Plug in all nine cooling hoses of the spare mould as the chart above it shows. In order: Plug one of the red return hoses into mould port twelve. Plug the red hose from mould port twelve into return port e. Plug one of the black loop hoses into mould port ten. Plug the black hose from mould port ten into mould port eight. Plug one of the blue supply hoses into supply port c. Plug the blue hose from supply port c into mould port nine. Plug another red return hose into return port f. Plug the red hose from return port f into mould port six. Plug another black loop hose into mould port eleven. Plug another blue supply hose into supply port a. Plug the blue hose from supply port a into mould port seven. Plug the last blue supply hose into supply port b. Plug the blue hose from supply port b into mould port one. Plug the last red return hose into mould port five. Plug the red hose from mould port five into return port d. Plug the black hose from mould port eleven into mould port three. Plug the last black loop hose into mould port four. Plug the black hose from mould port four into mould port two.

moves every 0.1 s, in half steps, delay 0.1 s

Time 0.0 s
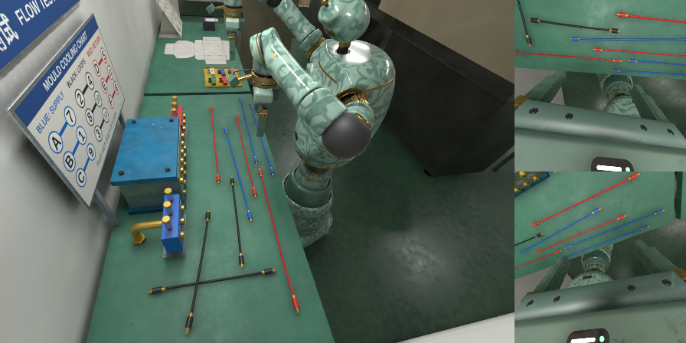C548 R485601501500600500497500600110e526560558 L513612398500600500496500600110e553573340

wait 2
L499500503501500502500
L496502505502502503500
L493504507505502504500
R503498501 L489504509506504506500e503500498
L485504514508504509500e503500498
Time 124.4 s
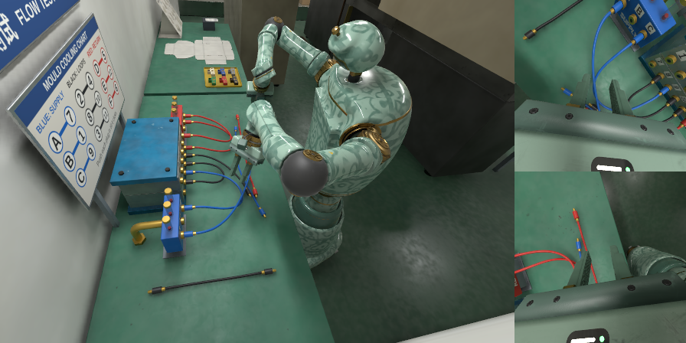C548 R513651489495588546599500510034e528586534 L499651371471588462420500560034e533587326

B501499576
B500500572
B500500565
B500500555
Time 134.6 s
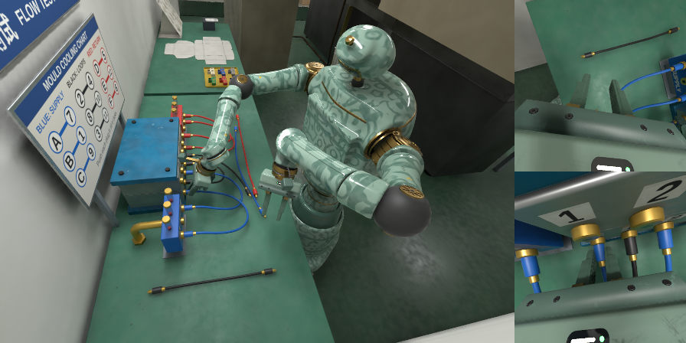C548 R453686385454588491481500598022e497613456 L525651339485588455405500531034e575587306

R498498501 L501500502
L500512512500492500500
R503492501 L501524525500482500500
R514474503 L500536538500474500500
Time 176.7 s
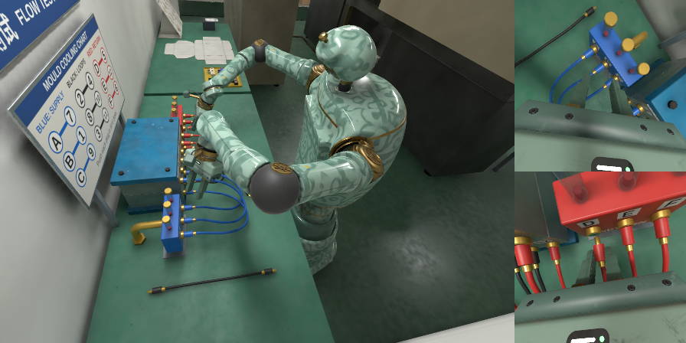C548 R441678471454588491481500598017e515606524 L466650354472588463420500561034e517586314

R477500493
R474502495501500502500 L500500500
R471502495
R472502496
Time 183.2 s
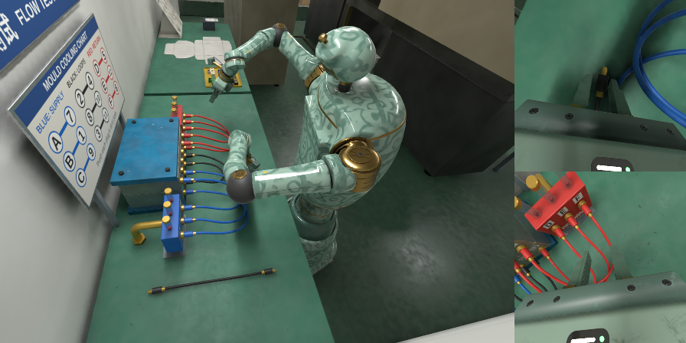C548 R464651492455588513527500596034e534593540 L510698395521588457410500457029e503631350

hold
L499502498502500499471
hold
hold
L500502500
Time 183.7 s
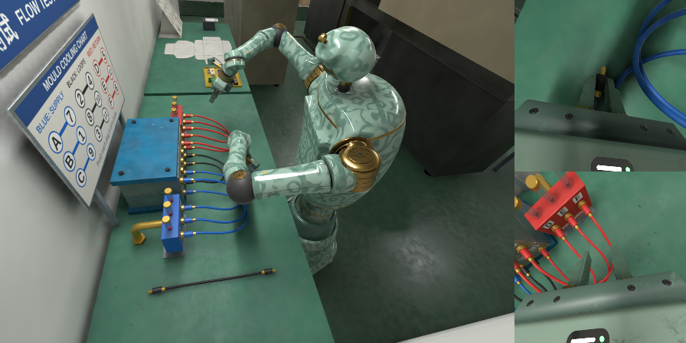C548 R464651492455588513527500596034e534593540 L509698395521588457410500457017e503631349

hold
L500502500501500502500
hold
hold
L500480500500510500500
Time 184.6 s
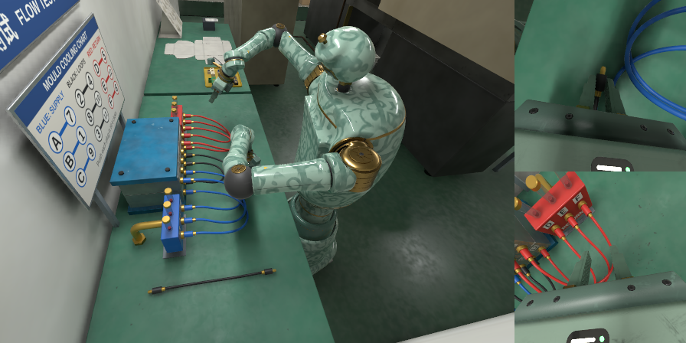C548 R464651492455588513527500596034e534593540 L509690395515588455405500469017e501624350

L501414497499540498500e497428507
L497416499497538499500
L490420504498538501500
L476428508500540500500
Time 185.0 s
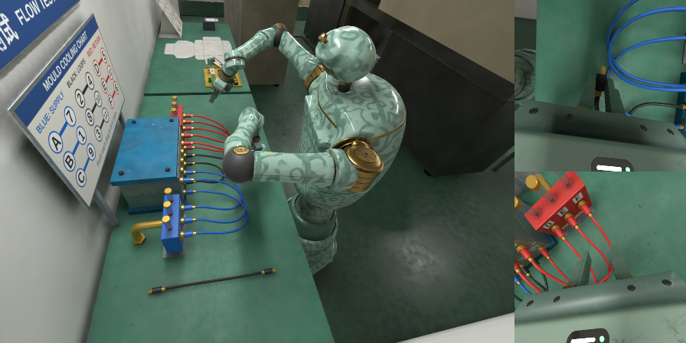C548 R464651492455588513527500596034e534593540 L509673395501588453400500497017e501608351

L460440511500540500500
L443452514500538500500
L432458519500540500500
L426460520498540501500
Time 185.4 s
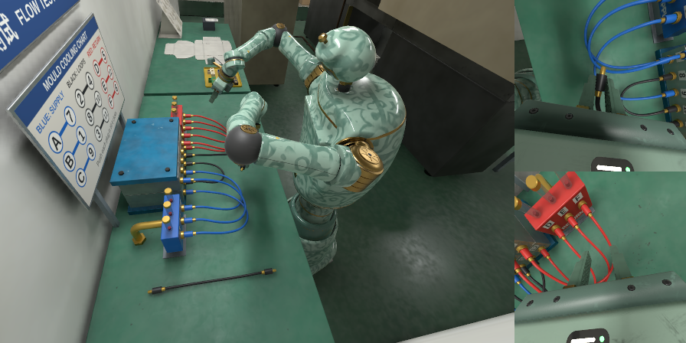C548 R464651492455588513527500596034e534593540 L501660397488588454403500526017e503593353

L426462520499540503500e509468506
L427462522501540502500e507478500
L424462521501540502500
L424462521501540502500
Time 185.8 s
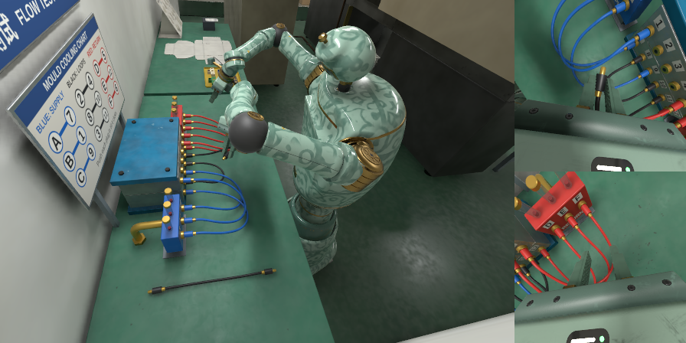C548 R464651492455588513527500596034e534593539 L485652402475588459415500553017e505586354

L426466520501540502500
L432478519501540502500
L440494516501540502500
L452522513501540502500
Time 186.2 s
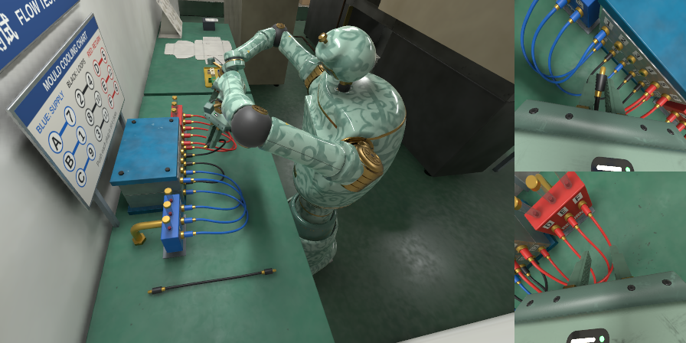C548 R464651492455588513527500596034e534593540 L470645406465588468433500575017e506583355

L463548509501540502500
L473570505501540502500
L479580504500540500500
L483582503502536499500e487560475
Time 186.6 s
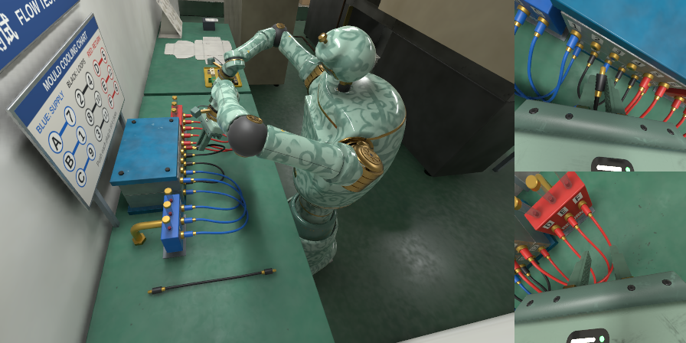C548 R464651492455588513527500596034e534593540 L461653408456588480458500591017e504589352

L484574505503534501500e490558476
L478550499503524501500e494542483
L475524497500512500500e497522492
L483508496500504500500
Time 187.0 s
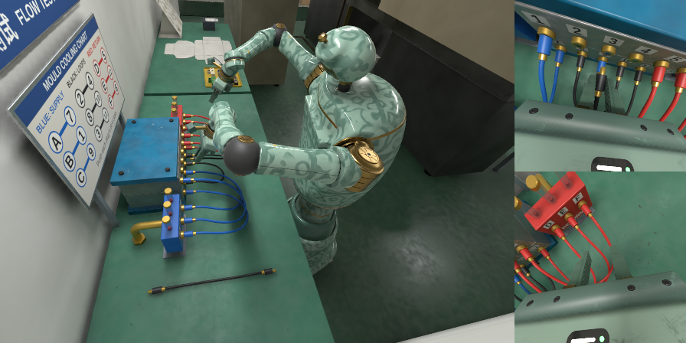C548 R464651492455588513527500596034e534593540 L457668409453588490480500598017e502599347

hold
hold
hold
hold
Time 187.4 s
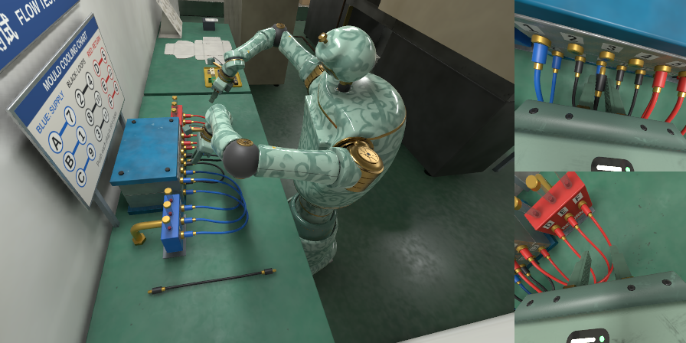C548 R464651492455588513527500596034e534593540 L454669408453588491482500598017e502601347

L491500501500498500500
L482500502502496499500
L479500501
L480500498
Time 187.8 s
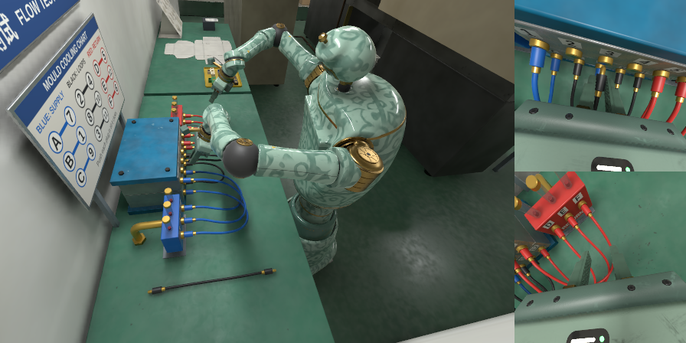C548 R464651492455588513527500596034e534593539 L452669408454588491480500598017e502601348

L481500495
L478500495
L474500495
L471500495
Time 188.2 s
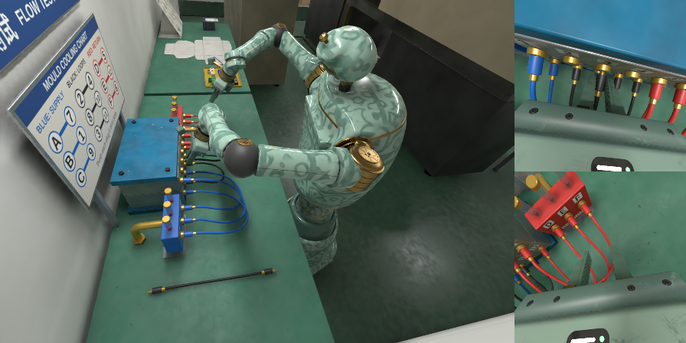C548 R464651492455588513527500596034e534593540 L449669408455589491480500598017e501602349

L472502494
hold
hold
L486502497
L492502498
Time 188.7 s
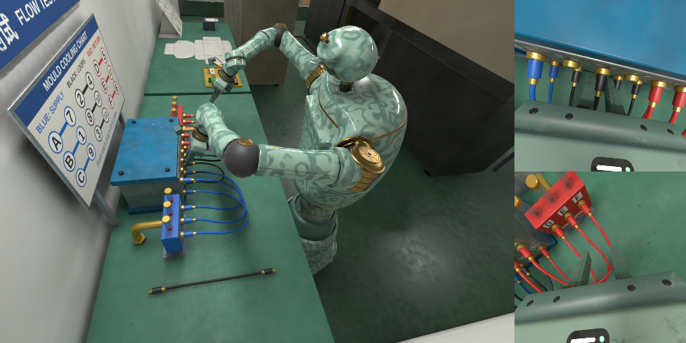C548 R464651492455588513527500596034e534593540 L448669408455589491480500598017e501602349

L497502499
L503502501499500503500
L504502500
hold
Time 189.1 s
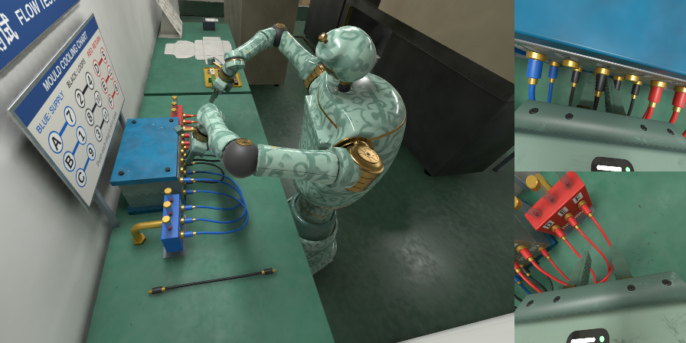C548 R464651492455588513527500596034e534593540 L448669408453588491480500598017e501602349

hold
L503500501499500498514
L501500502
L498500501
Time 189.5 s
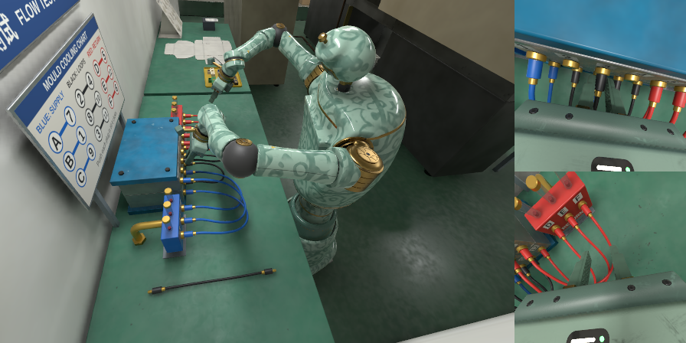C548 R463651492455588513527500596034e534593540 L448670408453588491480500598030e501602349

L499500498
L502498499
L504492500
L517472504
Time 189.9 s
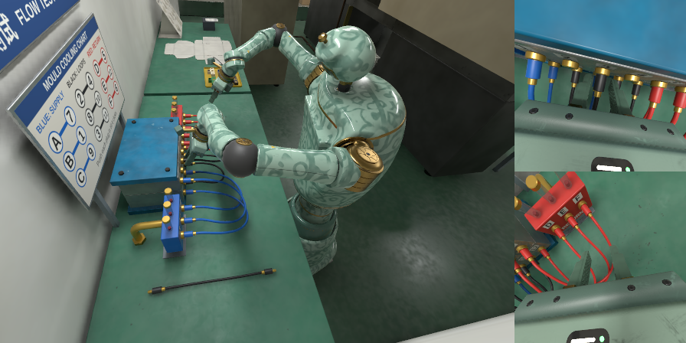C548 R464651492455588513527500596034e534593540 L448670408454588490480500598031e501602349

L528452504
L539432502
L542422495
L540426470
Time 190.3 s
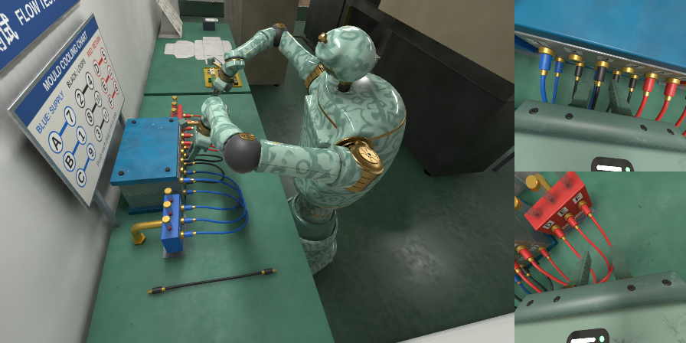C548 R464651492455588513527500596034e534593540 L453661408453588491480500598031e503595348

L533440439499498498500e521462435
L521464409
L510488390499496498500
L504502382
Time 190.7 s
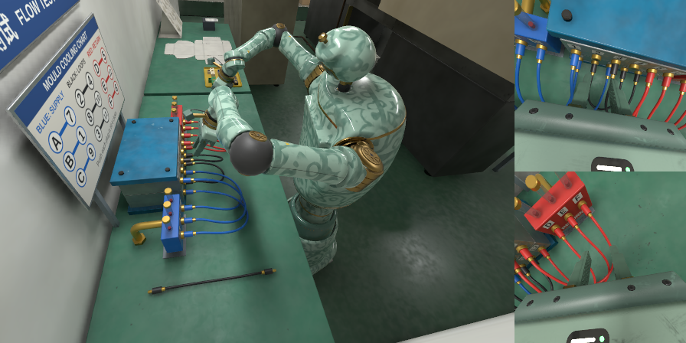C548 R464651492455588513527500596034e534593540 L460648398453588490480500598031e507587335

L502506381
L502506381500498500500
L501506384
L502508381499496498500
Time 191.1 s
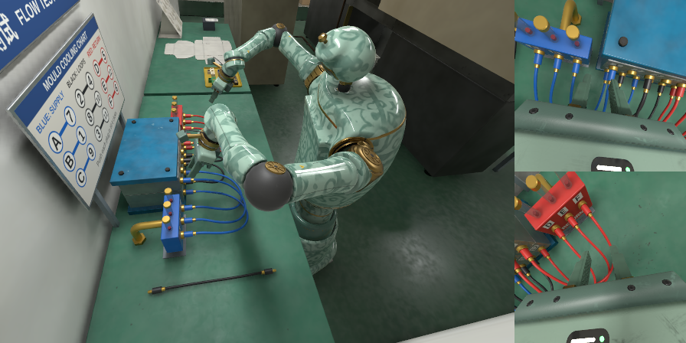C548 R464651492455588513527500596034e534593540 L460649373454588490478500598031e516588314

L501506384
L501508384
L498512383500498500500
L493520387
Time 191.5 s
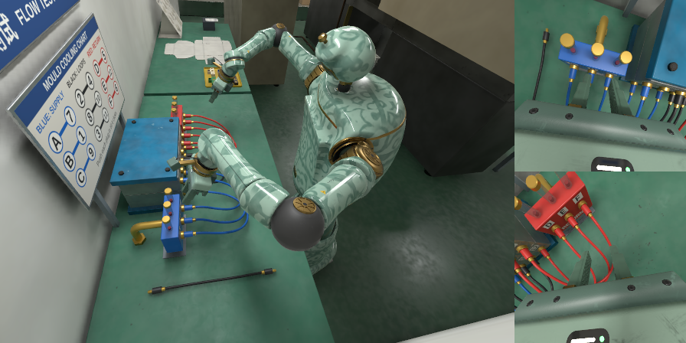C548 R464651492455588513527500596034e534593540 L460651349455588489477500597031e529592298

L488528390500496500503
L482540396
L477550402
L469562409498498501500
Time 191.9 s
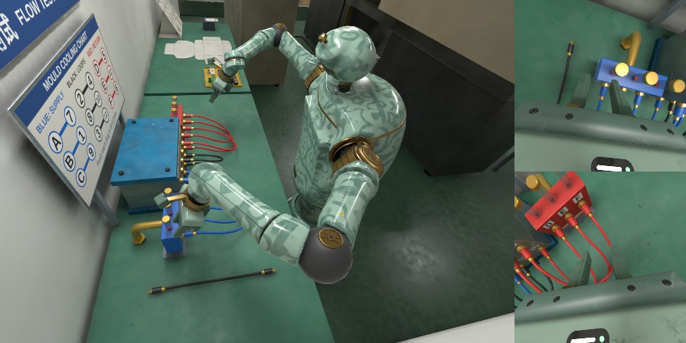C548 R464651492455588513527500596034e534593540 L458657326455589489475500597034e540599289

L463572417498496501500
L458578429
L457582438
L460572452501498502500
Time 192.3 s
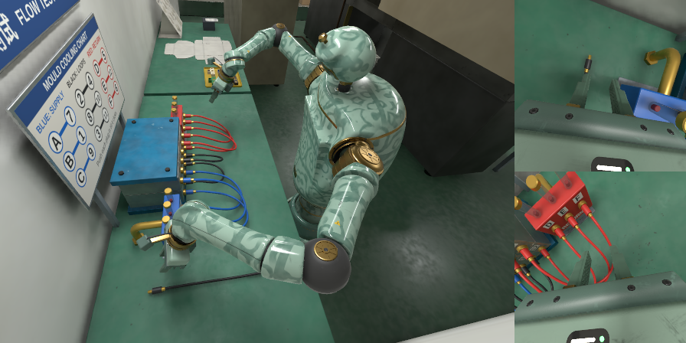C548 R464651492455588513527500596034e534593540 L451672308456589487474501596034e540605288

L469556465
L482530483
hold
hold
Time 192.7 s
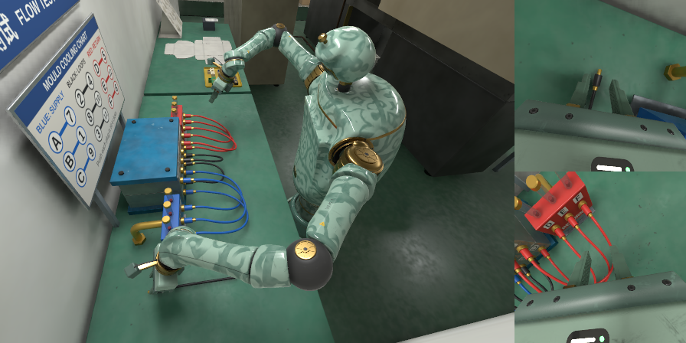C548 R463651492455588513527500596034e534593540 L444684299456589487473500596034e535611290

hold
hold
hold
hold
L499498503
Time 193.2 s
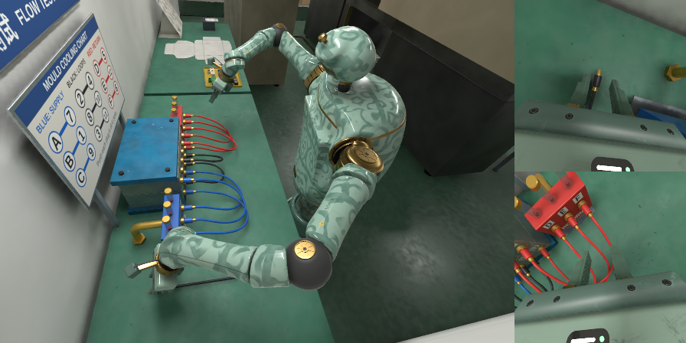C548 R464651492455588513527500596034e534593540 L444684300455589487473500596034e535611290

hold
hold
hold
L502524499500504500500
L502546496498506501500
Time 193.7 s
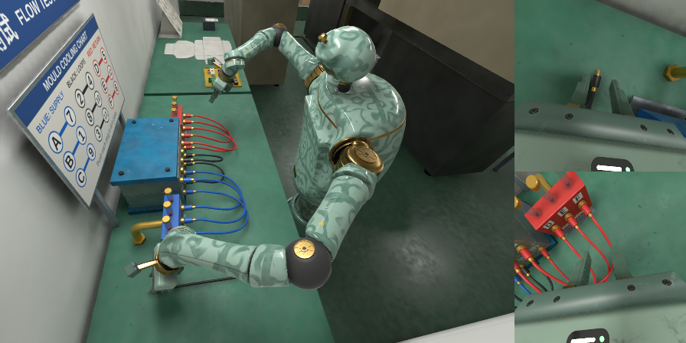C548 R464651492455588513527500596034e534593540 L444684300455589487473500596034e535611291

L502556496498508501500
L501548497
L502542499
L502534499501502502500
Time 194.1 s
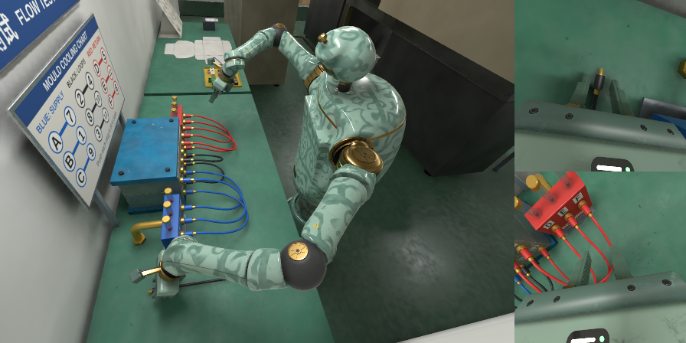C548 R464651492455588513527500596034e534593540 L444694299455588489477501597034e534616292

L500520500
L500506500500500500500
hold
L500500500500500500466
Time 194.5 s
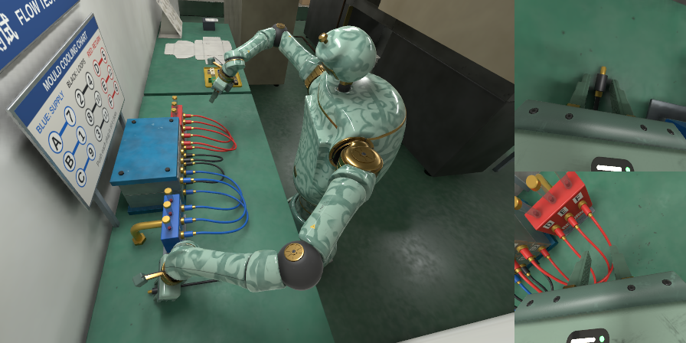C548 R464651492455588513527500596034e534593540 L444699299454588489478501598034e533618292

hold
hold
hold
hold
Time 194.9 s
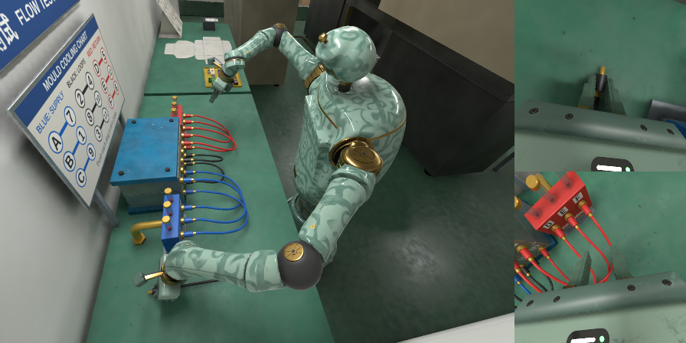C548 R464651492455588513527500596034e534593540 L444699299454588489478501598017e533618292

hold
L507474500501498494500
L512444500503496489500
L519420500505494485500
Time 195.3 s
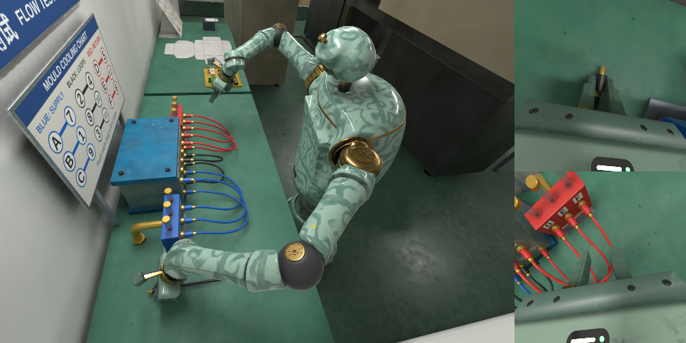C548 R463651492455588513527500596034e534593540 L445696299456589489477501597017e533617292

L529412505506494482500
L544412518505494478500
L558416532506492475500
L575428545506492475500
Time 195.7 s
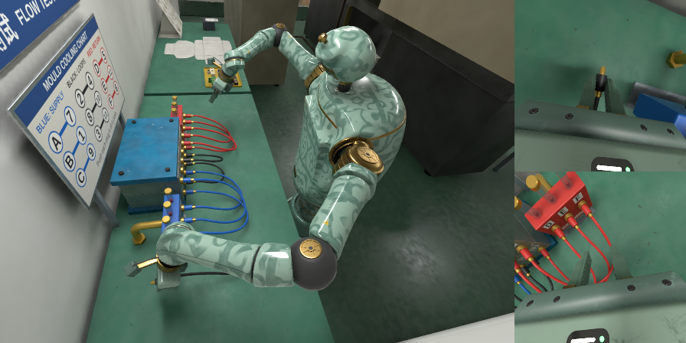C548 R464651492455588513527500596034e534593540 L452678301469595491473500596017e536608290

L587438557507492474500
L593444562509492476500e526464489
L592448568509492476500
L586452574508490479500
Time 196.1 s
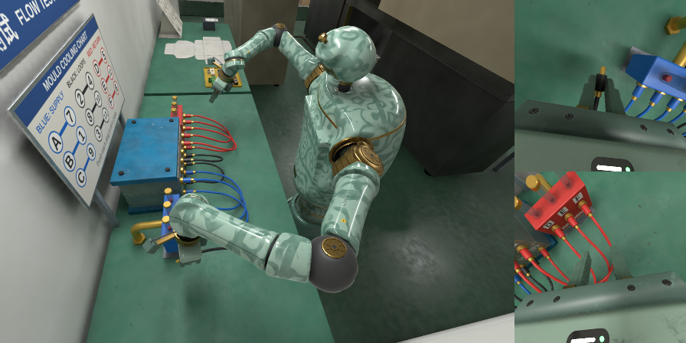C548 R464651492455588513527500596034e534593540 L469666313484599495467500594017e542601287

L578458584506490480500
L568464594505490485500
L559470602504490488500
L549478606503490493500
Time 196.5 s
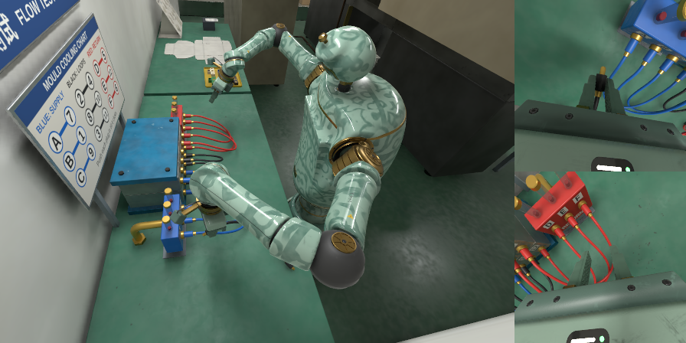C548 R464651492455588513527500596034e534593539 L484658331496600498460500592017e543596287

L540484610502490496500
L530490613500490500500
L525494616501490502500
L522494616499490503500
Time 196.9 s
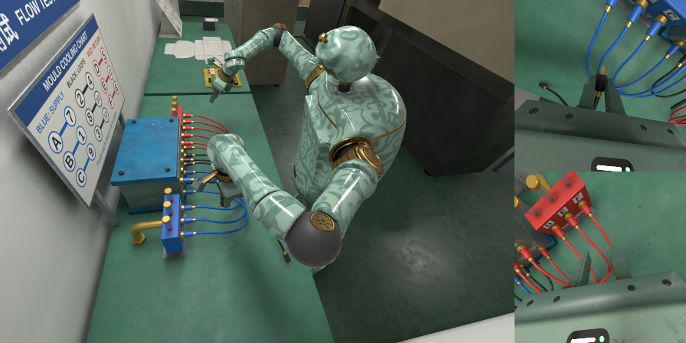C548 R464651492455588513527500596034e534593539 L491655354497600498454501589017e534593294

L520496615499492503500
L509498617499494506500
L497500617498496508500
L479504614496502512500
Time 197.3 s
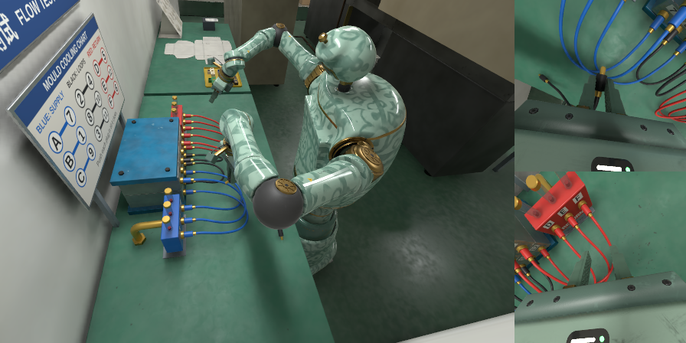C548 R464651492455588513527500596034e534593539 L493654378494600496449501586017e519590309

L464508609494508513500
L443512601493514519500
L428516592492520521500
L420518587491522524500
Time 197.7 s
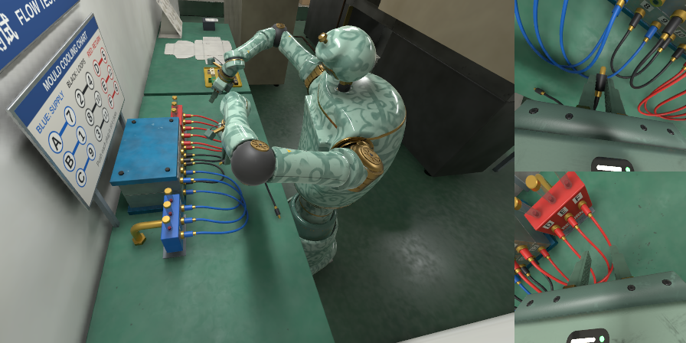C548 R464651492455588513527500596034e534593539 L484657400484598491455501589017e508589332

L416518585493522526500
L414522582493524526500
L416526573494524525500
L423536550496522524500
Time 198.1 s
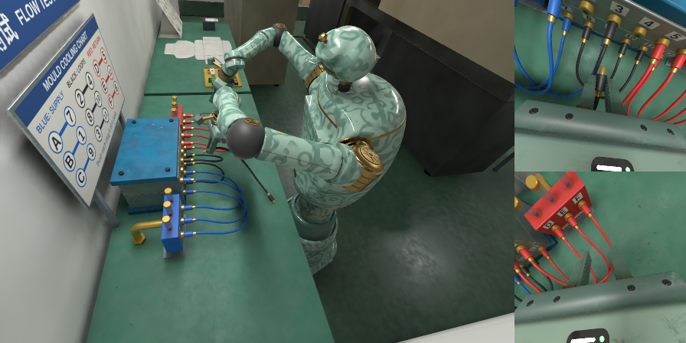C548 R464651492455588513527500596034e534593539 L467661417467594489470501595017e503590353

L434544527498518523500
L446534508498512515500
L460516499500506507500
L476504496
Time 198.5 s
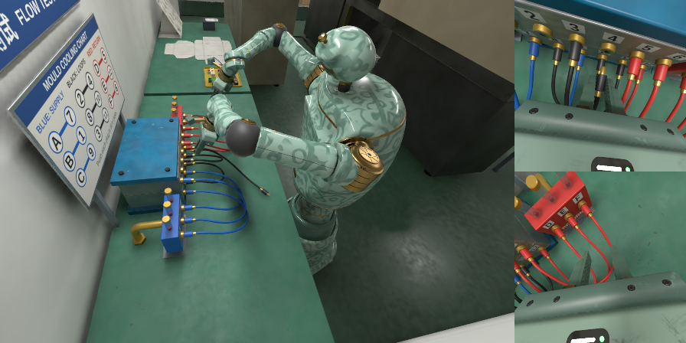C548 R464651492455588513527500596034e534593539 L454669421455589490480500598017e502597362

hold
hold
hold
hold
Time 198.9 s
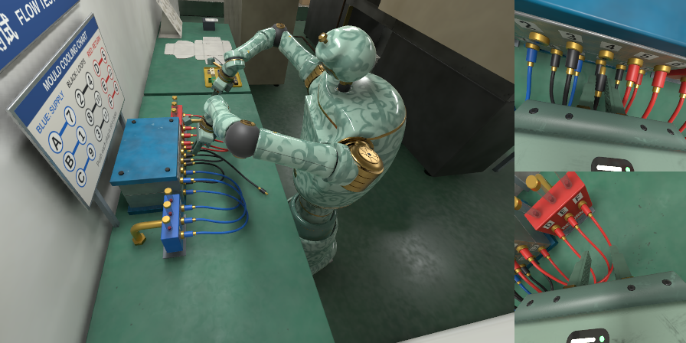C548 R464651492455588513527500596034e534593539 L452669421454588491480500598017e502598362

hold
hold
L502500499
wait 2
L502498499
hold
L497498499
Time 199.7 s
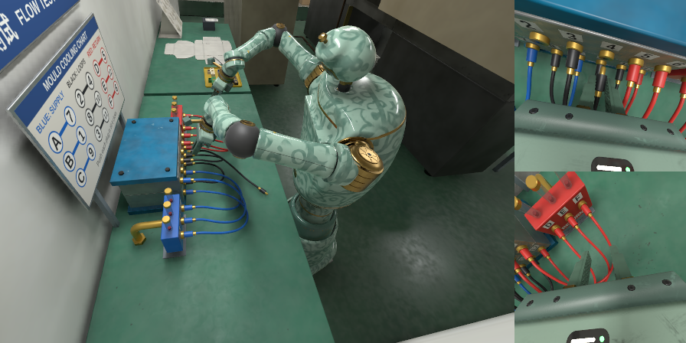C548 R464651492455588513527500596034e534593540 L452669421454588491480500598017e502598362

L487498498500502500500
L479500497
L479500497
L479500497
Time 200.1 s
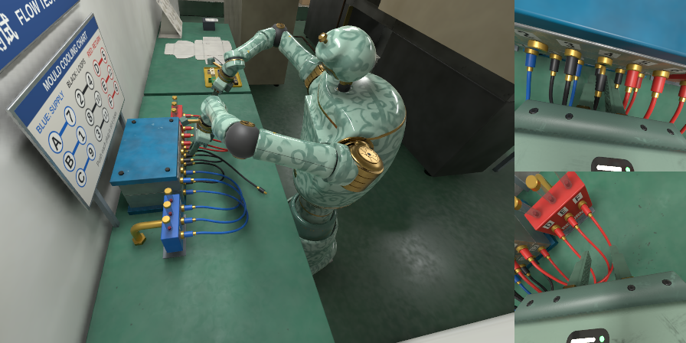C548 R464651492455588513527500596034e534593539 L449669420454589491481500598017e502599362

L481498495
L476498496
L474498495
L472500494
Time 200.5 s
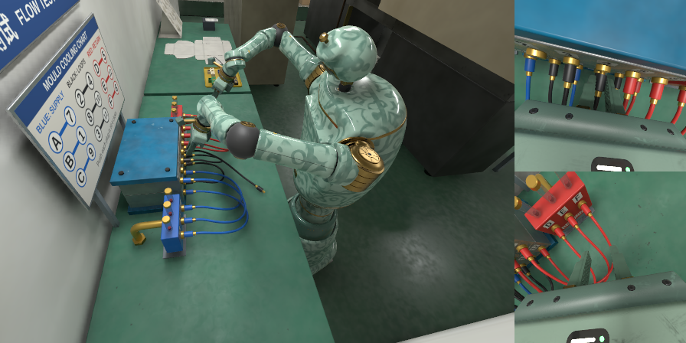C548 R464651492455588513527500596034e534593540 L447669420456589491481500598017e502600363

hold
hold
L481498495
L482498497
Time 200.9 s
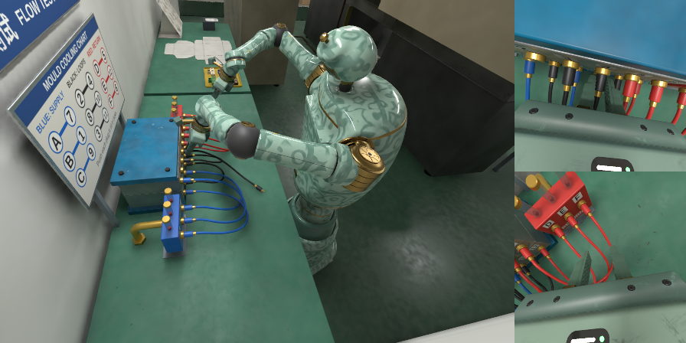C548 R464651492455588513527500596034e534593540 L446670420456589491481500598017e502600363

L486500497
L494500499
L500500500
L506500501
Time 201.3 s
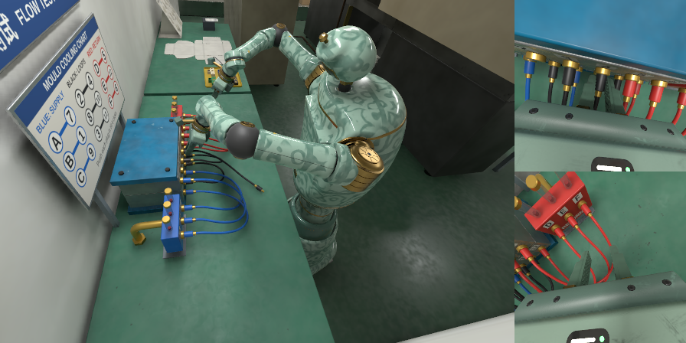C548 R464651492455588513527500596034e534593540 L446670420455589491481500598017e502600363

hold
hold
hold
L504498500500500500514
L503498501
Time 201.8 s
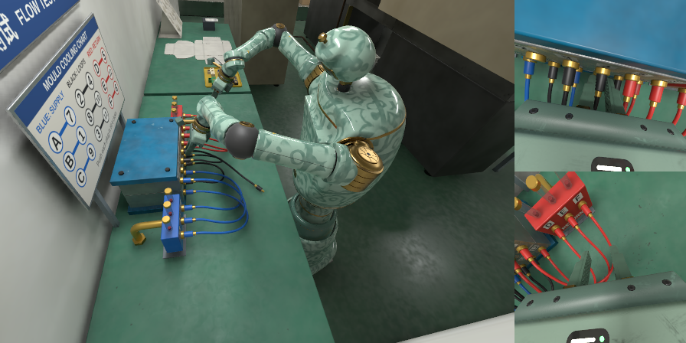C548 R463651492455588513527500596034e534593540 L446670420454588491481500598017e502600363

L500498500
hold
hold
L506492501
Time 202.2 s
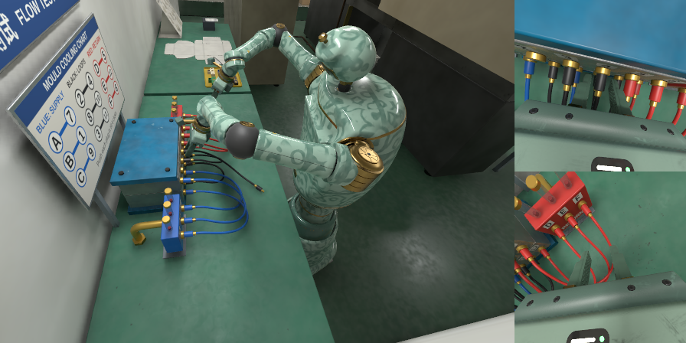C548 R464651492455588513527500596034e534593540 L446670420454588491481500598031e502600363

L518472503
L530454503500498500500
L542456500500486500500
L548468494500472500500
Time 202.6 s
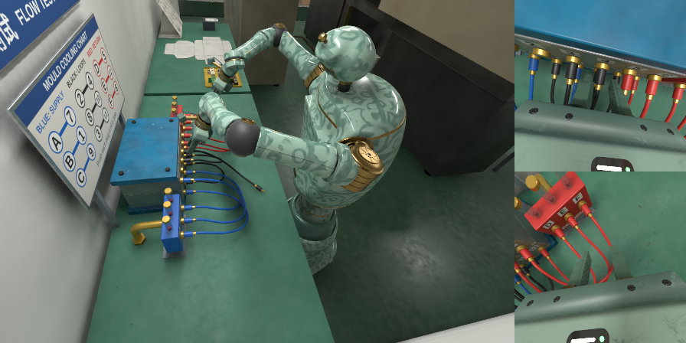C548 R464651492455588513527500596034e534593540 L449665420454588491481500598031e502596362

L549484491499464498500
L546496488499460498500
L545506486499458498500
L543506485500458500500
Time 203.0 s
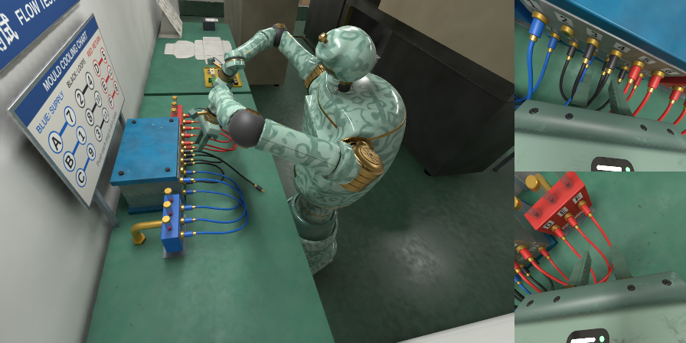C548 R464651492455588513527500596034e534593539 L459661419457588481459500591031e504590364

L543506485500460500500
L543506485499460498500
L545506486499460498500
L544504487499460498500e499508510
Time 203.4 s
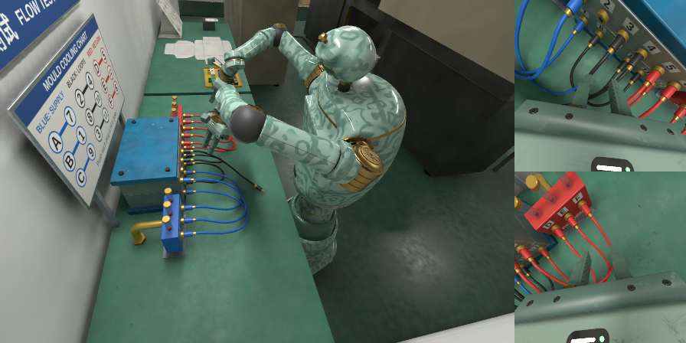C548 R464651492455588513527500596034e534593539 L467662416465588469434499575031e504590367

L544504487500460500500
L543506485500460500500
L543506485499458498500
L544506487499458498500
